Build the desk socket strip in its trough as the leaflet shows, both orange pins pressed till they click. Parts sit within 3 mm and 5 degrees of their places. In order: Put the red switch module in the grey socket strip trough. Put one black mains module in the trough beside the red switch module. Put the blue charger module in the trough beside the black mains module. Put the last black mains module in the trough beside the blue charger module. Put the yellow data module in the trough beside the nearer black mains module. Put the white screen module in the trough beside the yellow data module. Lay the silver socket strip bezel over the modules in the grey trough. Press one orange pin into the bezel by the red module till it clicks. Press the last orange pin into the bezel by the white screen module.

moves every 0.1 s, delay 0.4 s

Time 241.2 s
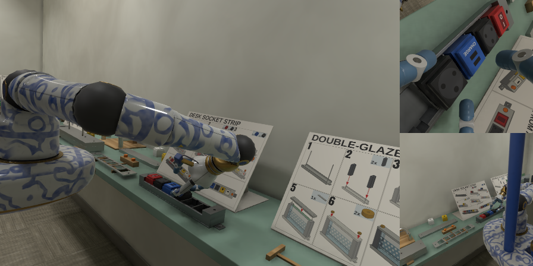C508 R494561439445561558540459582068t500458647i536521646m464521647e458504365

R471500548496512497500
R472500548496512498500
R472501549496511498500e507474516
R472501548496511498500e509472522
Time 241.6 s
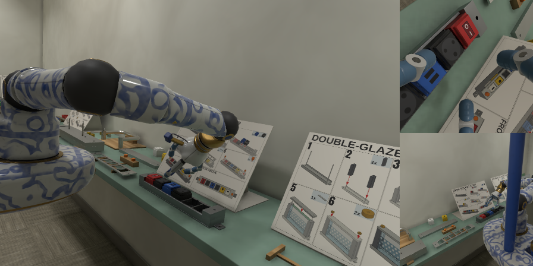C508 R486552452453565559547461579069t500457647i537522646m463521647e455495362

R471500549495512498500e511465531
R472500548495512497500
R472500549495511498500
R473500548495511498500
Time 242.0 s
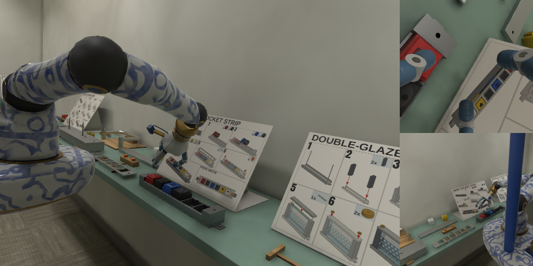C508 R474553472465571561558465574070t500457647i537522646m463521647e456485366

R473500549495511498500
R476500551495511498500
R483499552496511499500
R496499553497509499500
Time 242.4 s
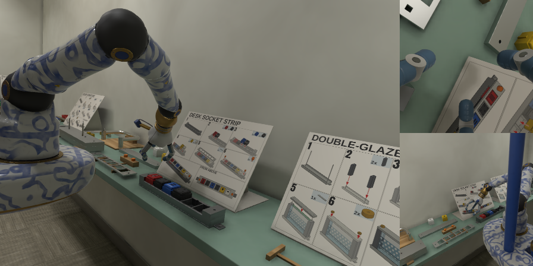C508 R462553492478577560568468566070t500457647i537522646m463521647e460468384

R508499554498506499500
R520499551499503499500
R528499548
R531500544e514528526
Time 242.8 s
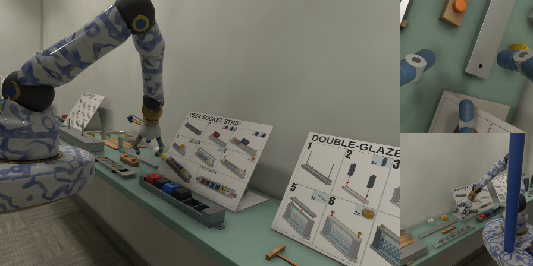C508 R452554513488582557577472557070t500457647i537522646m463521647e456449416

R530501541e513529524
R524500532e509524520
R517500522e505516515
R509500511e502507508
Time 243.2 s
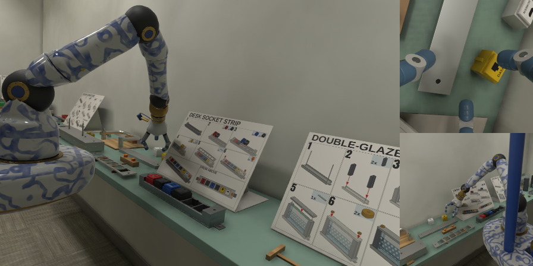C508 R458554535491583555580473554070t500457647i537522646m463521647e456453435

R503500504e500502503
hold
hold
hold
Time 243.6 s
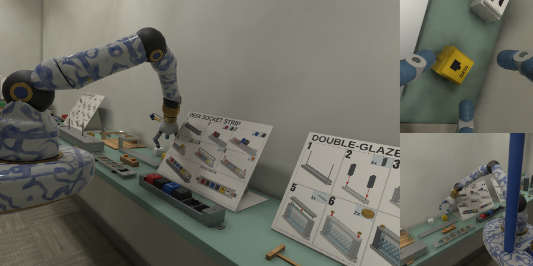C508 R468554548491583555580473554070t500457647i537522646m463521647e461463443

hold
hold
hold
hold
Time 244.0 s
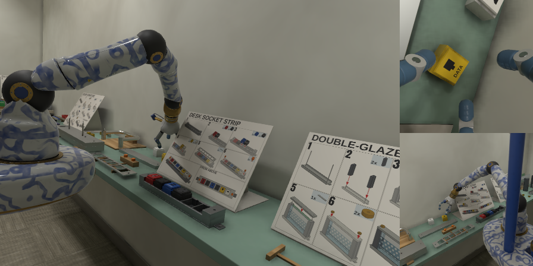C508 R468554550492583555580472553070t500457647i537522646m463521647e461464444

R500499501497498499500
R501499503494495499500
R501499505491492499500
R500498506488490498500
R500498507487489497500
R500498507487489496500
R500499507487489495500
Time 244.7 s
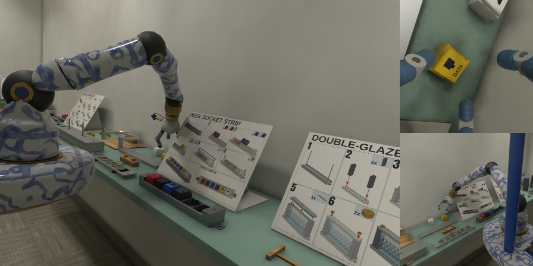C508 R469554550490586550577475559070t500457647i537522646m463521647e460464446

R499498506488490495500
R499499505490492496500
R499499503494495497500
R500499502497498498500
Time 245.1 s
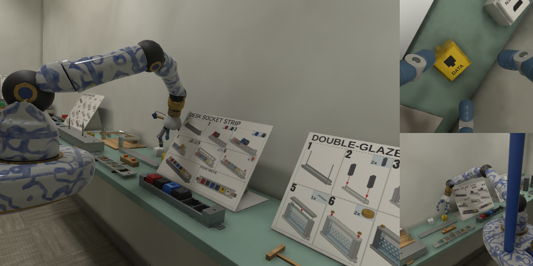C508 R469554552488594532565483574070t500457647i537522646m463521647e458469455

hold
R500500500
hold
R500502500
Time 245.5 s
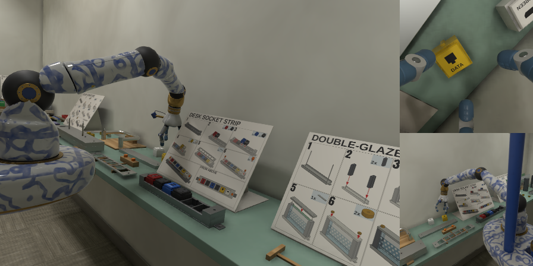C508 R468553554490598519556489582070t500457647i537522646m463521647e453472465

R499511502
R498521504
R498526504
R498526502
R499523501500500500500
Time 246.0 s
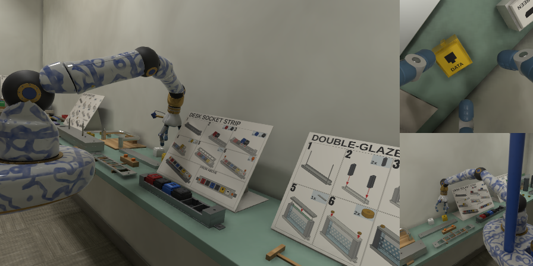C508 R468554554491598519556489582070t500457647i537522646m463521647e453472466

R500518501
R500510500
hold
R500500499
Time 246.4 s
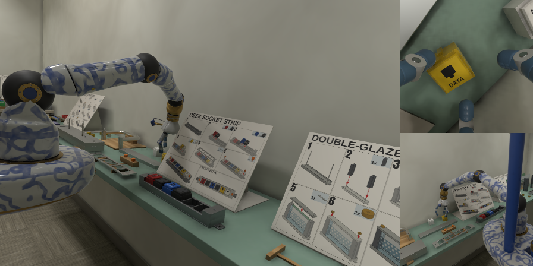C508 R468564555491598519556490582070t500457647i537522646m463521647e453478468

hold
Rt500503500i498498500m503499500
Rt500509500i493496500m508496500
Rt500502500i499499500m502499500
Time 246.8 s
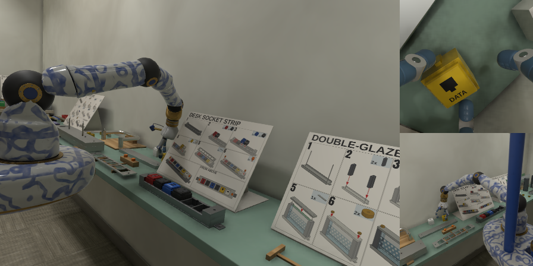C508 R467569555491598519556490582070t500457647i537522646m463521647e453480469

Rt500505499i494496499m507496498
Rt500503500i498499500m502498500
Rt500505500i496498500m504497500
Rt500504500i497498500
Rt500501500i499499500m502499500
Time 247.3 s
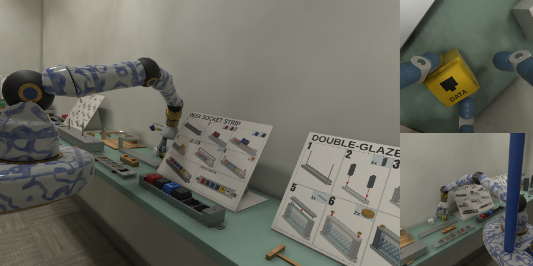C508 R467569555491598519556490582060t500462647i533519647m468519647e453480469

Rt500504499i496497499m506497498
Rt500507498i492495498m510494497
Rt500509497i490495497m510493496
Rt500510497i491495497m510491496
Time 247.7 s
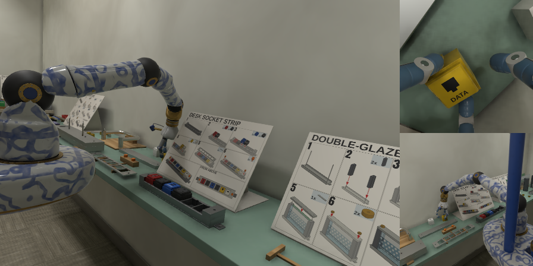C508 R467569555491598519556490582052t500466647i530517646m471517647e453480469

R500498500t500510497
R500489500m508489497e501496496
R499478499500501500500e501490495
R498469493500505500500
